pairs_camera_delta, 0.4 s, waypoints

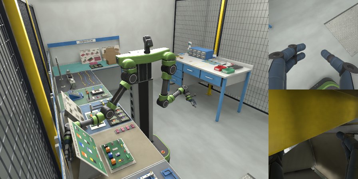R -458 479 1186, 20 89 -40, -12 43 89, 125, tips 0 -75 146, 12 60 147, -12 74 147. L 711 184 1990, 64 73 26, -21 49 -85, 35, tips 0 26 146, 12 -25 147, -12 -25 146. Base. Camera 1866, -5 -90 -43

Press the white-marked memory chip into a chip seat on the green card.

R: position x=+3 y=+0 z=-6 rotation rx=-4.6 ry=-3.2 rz=+1.7 grip=+1 thumb thumb_x=+0 thumb_y=+0 thumb_z=+0 middle middle_x=+0 middle_y=+0 middle_z=+0 | L: position x=+0 y=+0 z=+0 grip=+1 thumb thumb_x=+0 thumb_y=+0 thumb_z=-1 index index_x=+0 index_y=-1 index_z=+0 middle middle_x=+0 middle_y=+0 middle_z=+0
